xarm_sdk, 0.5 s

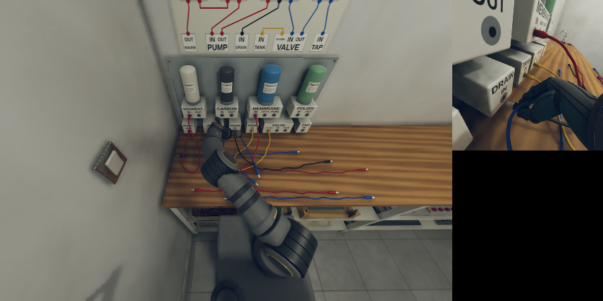R 636 106 883, 52 1 -85, 3 -100 0, 8, tips 12 29 105, 20 47 105, 6 51 106. Base. Head 0 52. Camera 15 160 1536, 61 0 -79, 0 -100 0
arm.set_servo_cartesian([636.1, 106.3, 883.3, 179.8, -31.5, 1.7])
arm.set_gripper_position(84)
arm.move_thumb(11.8, 28.6, 104.7)
arm.move_index(20.3, 47.1, 105.5)
arm.move_middle(5.7, 51.2, 106.0)
base.move(0.0, 0.0, 0.0)
head.move(0.0, 52.1)

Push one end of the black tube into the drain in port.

arm.set_servo_cartesian([636.2, 105.3, 884.1, 179.7, -31.5, 1.7])
arm.set_gripper_position(0)
arm.move_thumb(13.9, 45.0, 99.2)
arm.move_index(18.7, 39.6, 102.5)
arm.move_middle(4.7, 41.6, 102.1)
base.move(0.2, 0.0, 0.0)
